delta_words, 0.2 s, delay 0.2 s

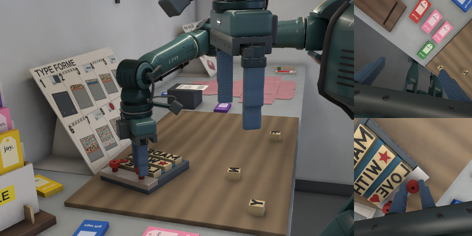R -91 367 815, 0 100 -1, 38 -1 -92, 24. L 74 142 503, 0 100 0, -14 0 99, 110. Base. Camera 430, -1 30 95, 100 3 0

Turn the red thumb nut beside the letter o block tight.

R right 0 cw 46 close 10 L right 0 B500500500
